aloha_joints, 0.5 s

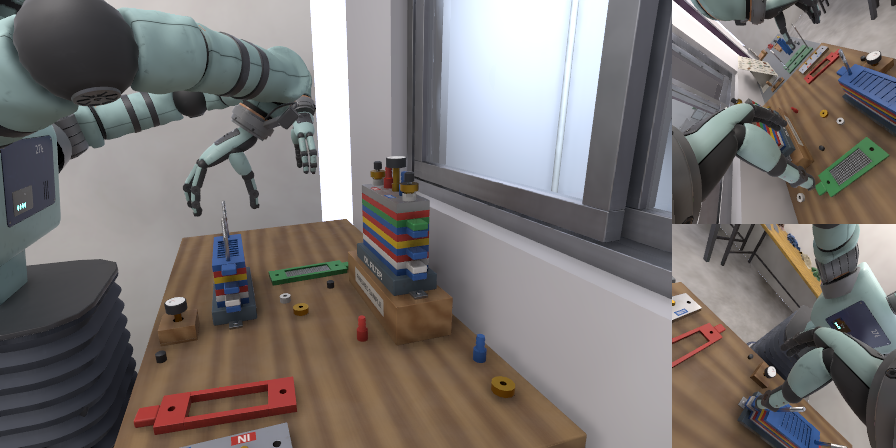R joints 109 59 -88 91 -93 135 4, 433 -181 1042, 1 1 -100, -100 -1 -1, 71, tips 13 -2 104, 20 81 105, 6 81 105. L joints 106 46 -81 62 -71 82 104, 600 70 1056, 0 0 -100, -6 100 0, 76, tips 13 6 104, 20 -81 105, 6 -85 105. Torso joints 214. Base. Camera 450 -800 1180, 23 93 -28, 97 -25 -5
[1.843, 0.797, -1.421, 1.079, -1.247, 1.425, 1.810, 0.95, 0.013, 0.006, 0.104, 0.020, -0.081, 0.105, 0.006, -0.085, 0.105, 1.902, 1.023, -1.543, 1.580, -1.625, 2.365, 0.077, 0.88, 0.013, -0.002, 0.104, 0.020, 0.081, 0.105, 0.006, 0.081, 0.105, 0.214, 0.000, 0.000, 0.000]

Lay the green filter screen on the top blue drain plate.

[1.606, 0.742, -1.432, 1.121, -1.261, 1.178, 1.807, 0.87, 0.013, 0.002, 0.104, 0.020, -0.081, 0.106, 0.005, -0.081, 0.105, 1.902, 1.024, -1.543, 1.581, -1.625, 2.365, 0.078, 0.88, 0.013, -0.003, 0.104, 0.020, 0.081, 0.105, 0.006, 0.080, 0.105, 0.214, 0.000, 0.000, 0.000]
